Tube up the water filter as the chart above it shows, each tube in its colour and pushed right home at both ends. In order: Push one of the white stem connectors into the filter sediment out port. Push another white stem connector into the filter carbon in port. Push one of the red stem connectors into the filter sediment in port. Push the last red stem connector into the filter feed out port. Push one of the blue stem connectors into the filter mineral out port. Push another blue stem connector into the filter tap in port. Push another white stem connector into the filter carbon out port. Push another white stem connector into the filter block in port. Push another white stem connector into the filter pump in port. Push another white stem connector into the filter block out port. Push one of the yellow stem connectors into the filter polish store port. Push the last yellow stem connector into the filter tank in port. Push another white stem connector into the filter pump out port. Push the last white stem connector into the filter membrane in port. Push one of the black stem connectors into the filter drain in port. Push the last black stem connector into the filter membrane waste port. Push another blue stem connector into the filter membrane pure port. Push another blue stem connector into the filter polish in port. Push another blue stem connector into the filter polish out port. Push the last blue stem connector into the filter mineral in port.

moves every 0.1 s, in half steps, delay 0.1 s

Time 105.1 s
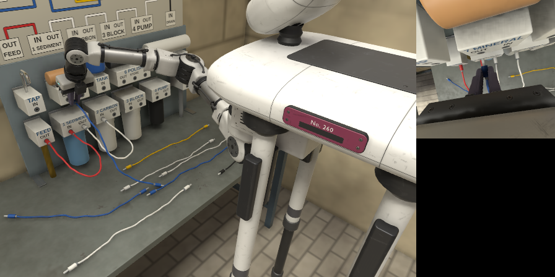C534 R381632499468590530567500574013e485600507

R488508512
R488508512e494498496
R488504512
R488500512
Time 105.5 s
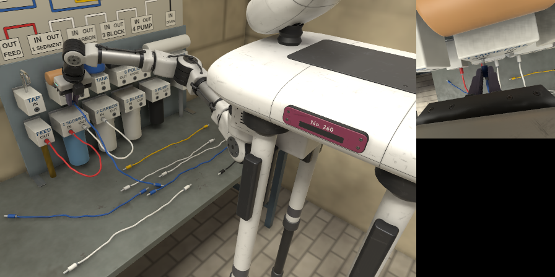C534 R378634502468590530568500574013e483601506

hold
hold
hold
hold
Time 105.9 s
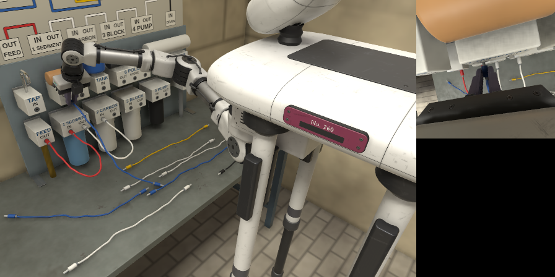C534 R377634503468590529567500574013e482601505

hold
hold
hold
R498500504
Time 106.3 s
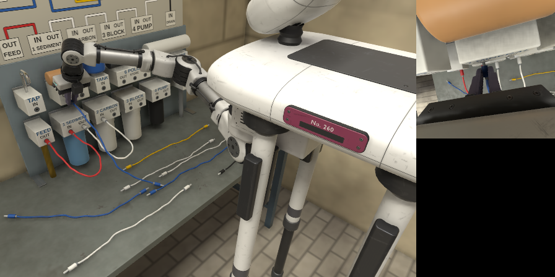C534 R377634503468590529567500574013e482601505

R492500508
R486500514
R481500517
R481500519
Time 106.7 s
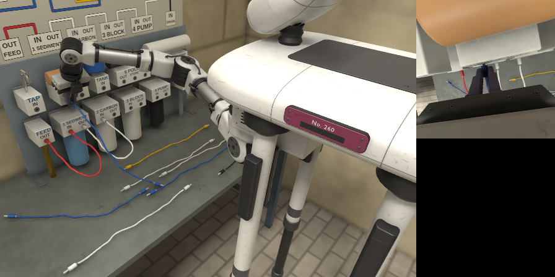C534 R376634504469590529567500574013e481601504

R486502514
hold
R492502508
R498502504
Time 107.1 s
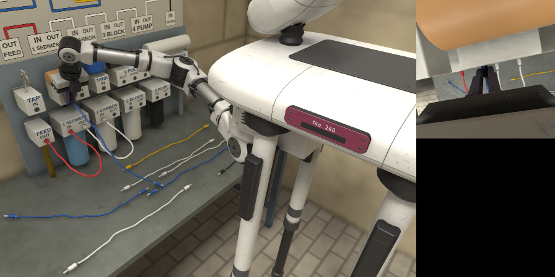C534 R375634504470591528568500574013e480602503

R500502502
hold
hold
hold
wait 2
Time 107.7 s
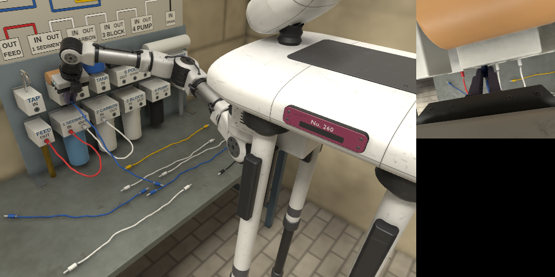C534 R375634504468590529567500574013e481602504

hold
R500502502500500500515
hold
hold
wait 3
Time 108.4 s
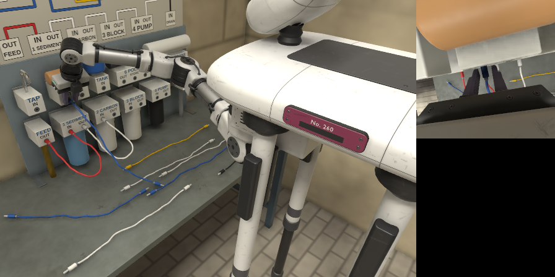C534 R376634504468590529567500574028e481602504

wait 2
R504490496
R512480490500498500500
R531470479500488500500e530482513
R549468472498472500500e551486528
